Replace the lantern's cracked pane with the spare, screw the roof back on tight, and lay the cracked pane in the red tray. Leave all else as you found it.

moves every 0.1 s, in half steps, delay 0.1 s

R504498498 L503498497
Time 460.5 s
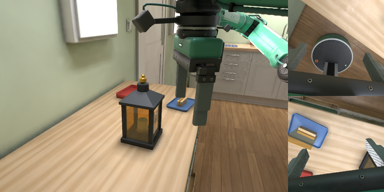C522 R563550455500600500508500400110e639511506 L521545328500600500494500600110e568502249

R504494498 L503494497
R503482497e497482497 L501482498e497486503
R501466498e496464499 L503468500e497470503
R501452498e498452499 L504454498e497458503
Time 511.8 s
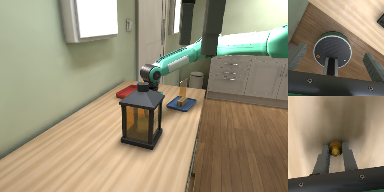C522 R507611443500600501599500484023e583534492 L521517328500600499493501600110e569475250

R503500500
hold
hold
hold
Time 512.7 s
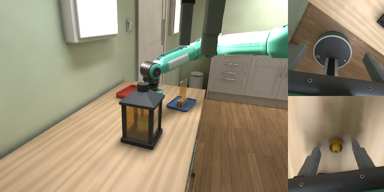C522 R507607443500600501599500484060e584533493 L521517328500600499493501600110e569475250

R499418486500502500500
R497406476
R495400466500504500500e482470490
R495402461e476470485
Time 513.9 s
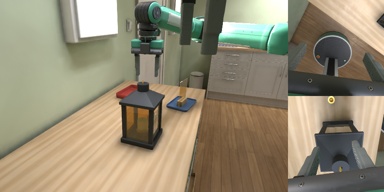C522 R502552420500600500597500476060e571516483 L521517328500600499494501600110e569475250

R487490433e462492456
R493494454e472488465
R498496477e488498484
Re494504492
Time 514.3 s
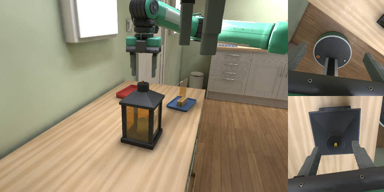C522 R500550408500600501597500475060e563513475 L521518328500600499493501600110e568475250

R501496498
hold
R503500497e497492497 Le494494500
R501512496
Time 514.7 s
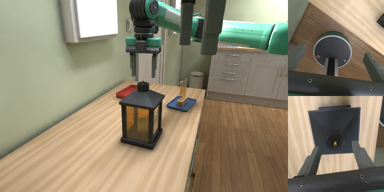C522 R499550408500600500597500475060e563513474 L521517328500600499494501600110e569475250

R501528496499500502500
R501542498
R500540500
R501538498
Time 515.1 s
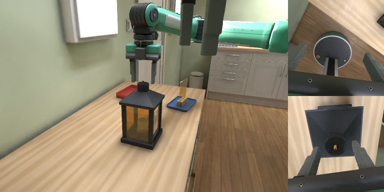C522 R499557407499600500597500475060e563515475 L521517328500600499493501600110e568474249

R503530497
R503516497
R503504500
hold
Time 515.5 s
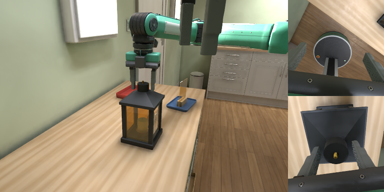C522 R499562407499600500597500475060e563518475 L521517328500600499494501600110e568474249

hold
R503498497500500500460
R503498497500500500460
R501498498500500500460
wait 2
R504496498
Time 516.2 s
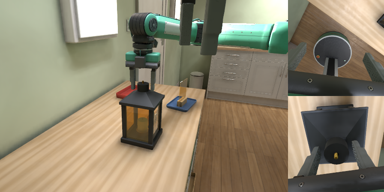C522 R499562407500600500597500475060e563518475 L521517328500600499494501600110e568474249

R504496498500500500460
R504496498500500500490
R501496498502500501490
R501496498502500501490
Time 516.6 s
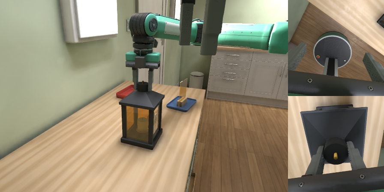C522 R499562407500600500597500475041e563518475 L521517328500600499494501600110e568474249

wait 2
R504496498
R504480498
R503458500
R503432497
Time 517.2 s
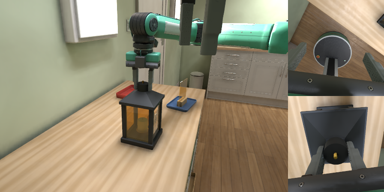C522 R499561408499600500597501475041e563517475 L521517328500600499494501600110e568474249

R503414497e492466488
R503402497e492454485
R501406493
R488434463
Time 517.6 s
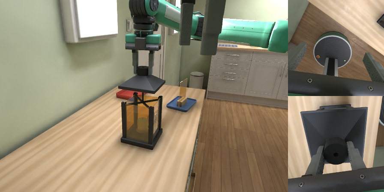C522 R499548408499600500597501475041e562510473 L521517328500600499493501600110e568474249

R470470428
R458502405500500500500
R457520401e450502411
R463542409e458512418
